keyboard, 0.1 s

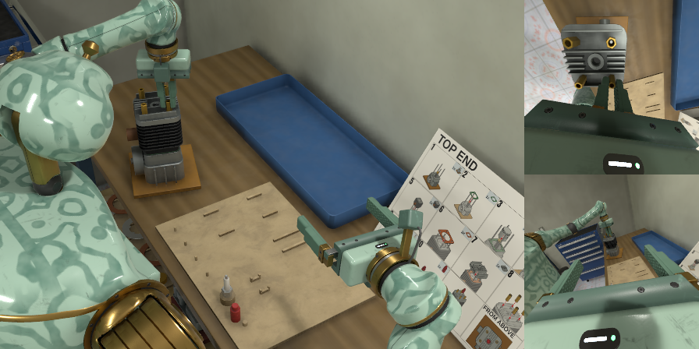R 110 720 769, -44 7 90, 90 9 43, 110. L -216 880 1318, 0 100 0, 100 0 -2, 11. Base. Camera 1109, 0 64 77, 100 1 0

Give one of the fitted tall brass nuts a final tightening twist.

L> e2 x11
